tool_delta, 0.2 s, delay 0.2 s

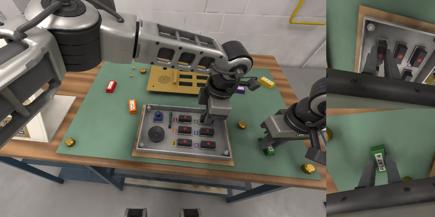R 307 417 182, 0 100 0, -100 0 -5, 21. L 140 400 265, 0 100 0, -10 0 -99, 15. Base. Head 0 53. Camera 449, 0 80 60, 100 0 0

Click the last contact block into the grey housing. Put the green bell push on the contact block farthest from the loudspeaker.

R500500500500500500479 L499499507500500499485 B500500500
